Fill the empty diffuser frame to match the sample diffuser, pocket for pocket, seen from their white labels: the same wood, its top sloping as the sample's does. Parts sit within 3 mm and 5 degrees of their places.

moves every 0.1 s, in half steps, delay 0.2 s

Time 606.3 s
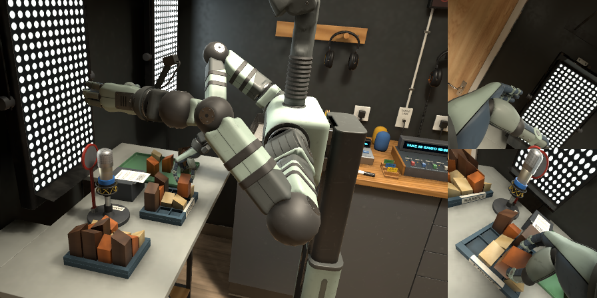C522 R476654536506597478402510520034t513516604i520562605m506562605r491536547e495551582 L443550445464510593593503536081t513510603i518411604m503411605r489410602e536586386

R504518501
R502516502
R500512502
hold
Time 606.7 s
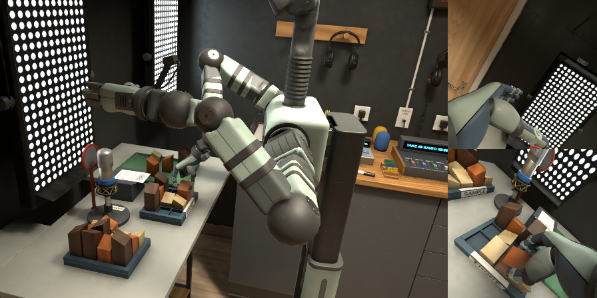C522 R476658536506597478402510519034t513516604i520562605m506562605r491536547e492555581 L444550445464510593593503536081t513510603i518411604m503411605r489410602e536586386

R503500504
hold
R502500502
Rt500512498i500494499m499495499
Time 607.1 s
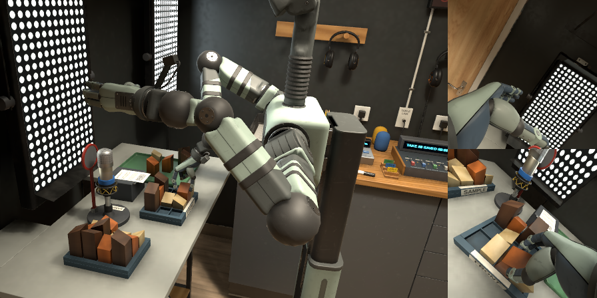C522 R476659536506597478402510520033t513516604i520562605m506562605r491536547e492556581 L444550445464510593593503536081t513510603i518411604m503411605r489410602e536586386

Rt500504500i500498500m500498500
R502498502t500499500i500501500m500501500
hold
Ri500501500m500501500
Rt500499500i500501500m500501500
Rt500497500i500503500m500503500
R502494502t500495500i500505500m500505500r500499503
R503484504t500497500r500499504
R501464506r501499504
R500446512502500500500r501499505
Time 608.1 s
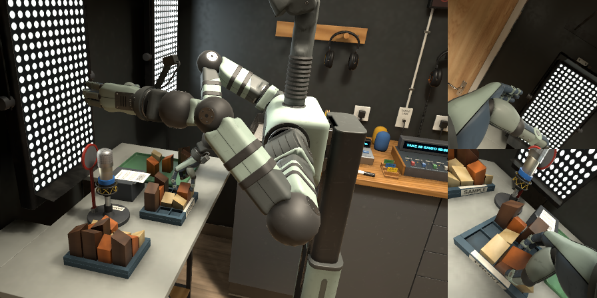C522 R476657536506597478402510520045t513510605i520568605m506568605r491535549e493554581 L443550445464510593593503536081t513510603i518411604m503411605r489410602e536586386

R497436527504500501500t500498500i500503500m500503500r500499505
R493436546509500502500
R485452570513500504500i500502500r500500502
R480470587517500505500
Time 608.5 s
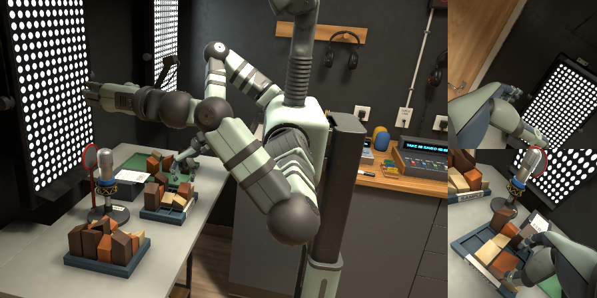C522 R475647540505598480402509520048t513509605i520570605m506570605r492534554e502544588 L444550445464510593593503535081t513510603i518411604m503411605r489410602e536586386

R480484599519500504500e539506574
R483490603520500506500
R488494608520500506500
R494494609522500506500
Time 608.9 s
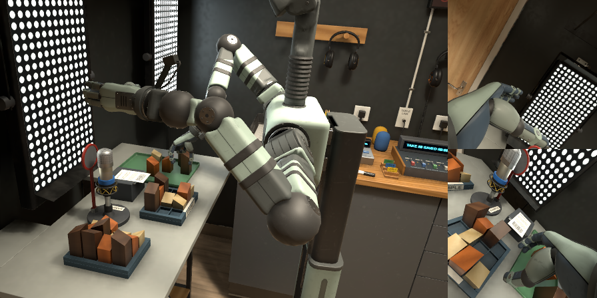C522 R471641559502600493402503520050t513508605i520571605m506571605r492534555e511544604 L444550445464510593593503535081t513510603i518411604m503411605r489410602e536586386

R502492607522500506500
R508494604522500506500
R511502600520500506500e564542569
R513508591517500505500e561554566
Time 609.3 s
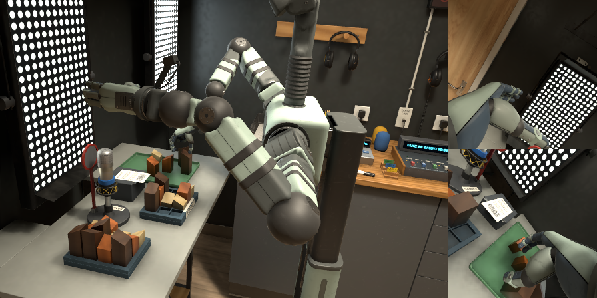C522 R470639586497599510402495520050t513508605i520571605m506571605r492534555e524548618 L444550445464510593593503535081t513510603i518411604m503411605r489410602e536586386

R512518571513500504500e546550548
R507526549509500504500
R505526526507500503500
R504520509
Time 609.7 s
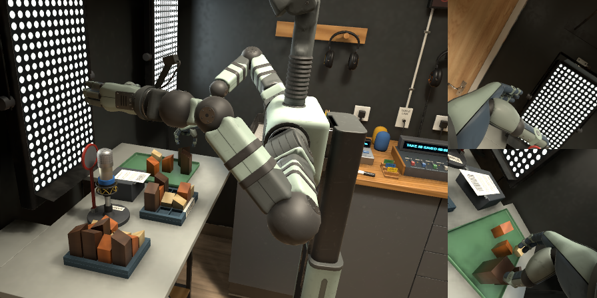C522 R471643602494598520402490519050t513508605i520571605m506571605r492534555e535559630 L444549446464510593593503535081t513510603i518411604m503411605r489410602e536586386

R502512502
hold
hold
hold
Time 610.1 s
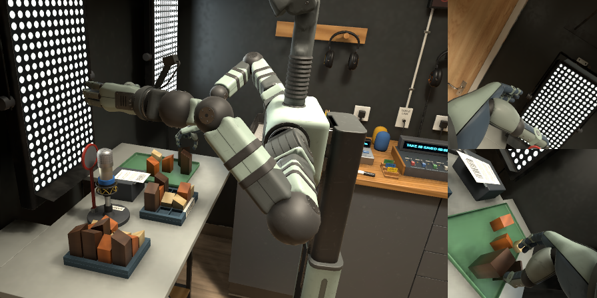C522 R472646603494597522402489519050t513508605i520571605m506571605r492534555e535561631 L443550445464510593593503536081t513510603i518411604m503411605r489410602e536586386

R502498500
R502500500
R502510500
R502522500
R500536502
